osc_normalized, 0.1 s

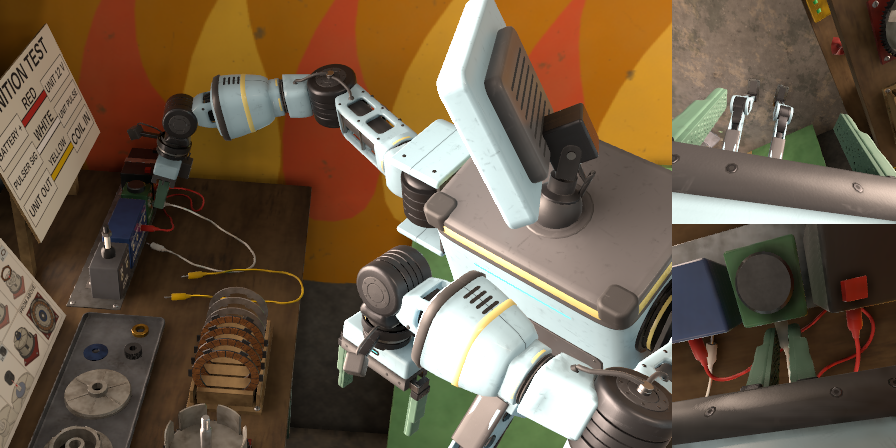R 212 -831 874, 16 -18 -97, -74 -68 0, 11. L 430 -38 1034, 0 0 -100, 0 -100 0, 110. Base. Camera 1122 470 1902, -62 -55 -56, -69 72 7

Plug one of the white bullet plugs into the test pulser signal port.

[0.012, -0.017, -0.005, 0.000, 0.000, 0.000, 1.00, 0.000, 0.000, 0.000, 0.000, 0.000, 0.000, -1.00, 0.000, 0.000, 0.000]
